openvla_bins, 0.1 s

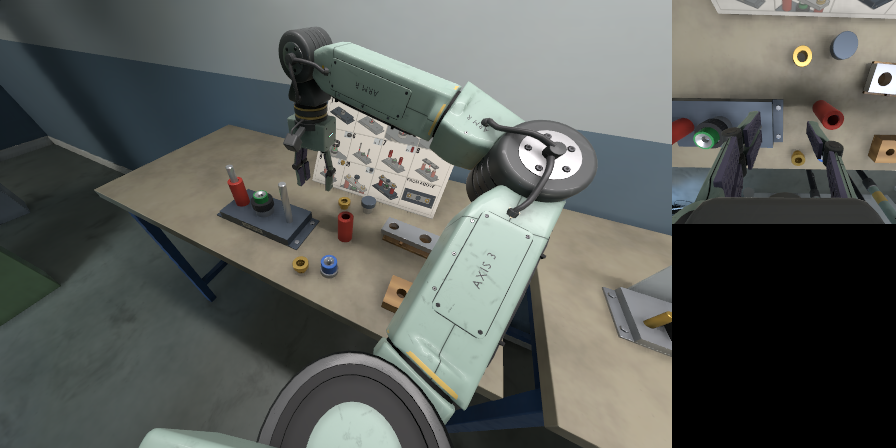R -49 -108 546, 0 69 72, 89 33 -31, 58. Base. Head 10 46. Camera 469, 0 -70 -72

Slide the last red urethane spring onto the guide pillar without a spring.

142 139 124 128 128 128 124 128 128 128 128 128
